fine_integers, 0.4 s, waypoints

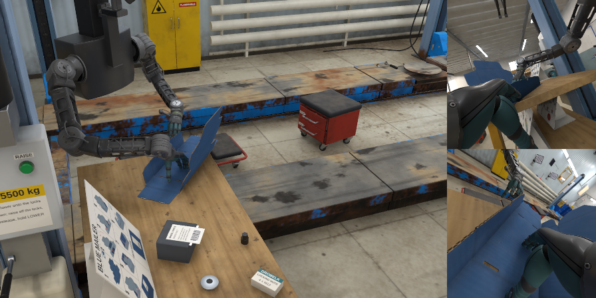R 551 -125 835, 7 3 -100, -22 98 1, 96, tips 16 -8 123, 21 106 124, 4 107 125, -12 107 122. L 316 108 818, 26 -63 -73, -62 47 -63, 96, tips 15 12 123, 21 -104 125, 4 -106 125, -12 -107 121. Base. Camera 1614 -1296 1879, -49 71 -51, 82 57 1
55113,-12540,83538,-3386,30474,346,9600,1566,-822,12258,2131,10555,12421,399,10660,12516,-1247,10731,12163,31620,10762,81794,11311,-26895,11505,9600,1509,1229,12299,2076,-10415,12473,424,-10620,12505,-1240,-10673,12147,0,0,0

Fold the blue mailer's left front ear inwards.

54488,-12456,82187,-3525,30581,-235,9546,1575,-800,12242,2127,10549,12423,572,11034,12600,-1243,10729,12166,34006,12248,83226,10406,-27121,9111,9600,1502,1197,12309,2081,-10593,12389,437,-10693,12488,-1234,-10679,12142,12,-4,-1
